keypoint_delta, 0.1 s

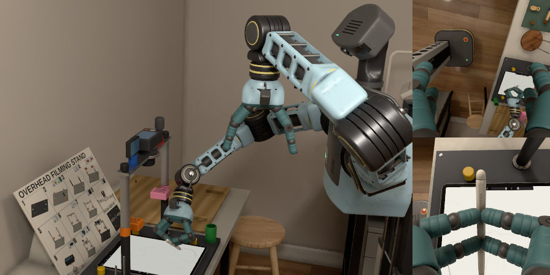R -75 742 1309, -17 78 -60, -96 0 27, 0, tips 19 -7 108, 19 7 108, -19 7 108, -19 -7 108. L 120 308 977, 0 100 0, -100 0 8, 112, tips 19 66 131, 19 -66 131, -19 -66 131, -19 66 131. Base. Camera 820, 1 29 96, 100 -4 0

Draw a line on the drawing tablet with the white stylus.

R481500474500499498500499498t500514486i500480478m500480479r500520478 L500500500500500499500500499 B500500500
